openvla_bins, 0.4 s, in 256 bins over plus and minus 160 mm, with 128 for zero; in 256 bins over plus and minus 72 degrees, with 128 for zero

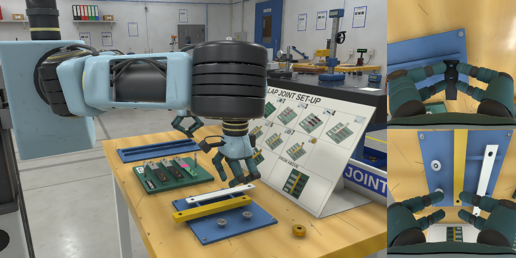R 100 137 737, 2 96 27, -40 -24 88, 22, tips 19 -19 109, 19 19 109, -19 19 109, -19 -19 109. L -24 21 1281, 3 96 28, 98 -9 20, 14, tips 19 15 108, 19 -15 109, -19 -15 109, -19 15 108. Base. Camera 425, -2 -96 -28

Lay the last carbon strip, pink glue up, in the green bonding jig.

128 128 128 128 128 128 50 128 128 128 128 128 128 128 128 128 128 128 128 132 141 51 130 208 151 0 128 128 128 128 128 128 128 128 128 128 128 128 128 128 128
